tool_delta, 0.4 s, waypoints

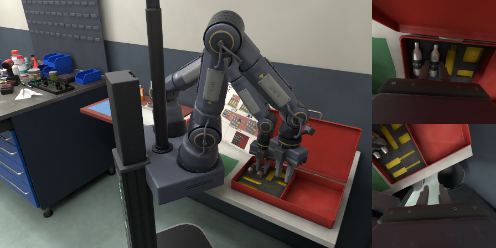R 307 558 729, 0 100 0, 55 0 -84, 26. L 312 707 968, 0 100 1, 81 0 -58, 23. Base. Camera 741, -1 45 89, 100 2 0

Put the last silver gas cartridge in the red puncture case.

R500500500 L500500488500500500513 B500500500
